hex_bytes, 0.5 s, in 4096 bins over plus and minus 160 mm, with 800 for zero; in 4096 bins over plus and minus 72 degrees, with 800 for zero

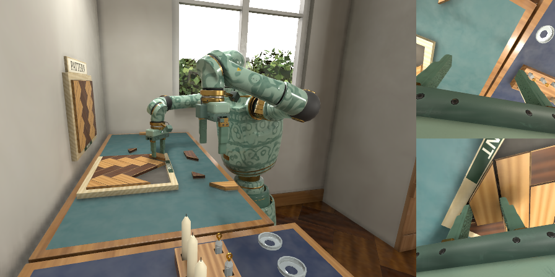R -228 324 1054, 0 100 0, -49 0 -87, 48. L 15 165 641, 1 100 0, 44 0 -90, 110. Base. Camera 378, 1 23 97, 100 -3 0

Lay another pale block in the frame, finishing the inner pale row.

7E082E83C800807801A65800800800800800800000800800800
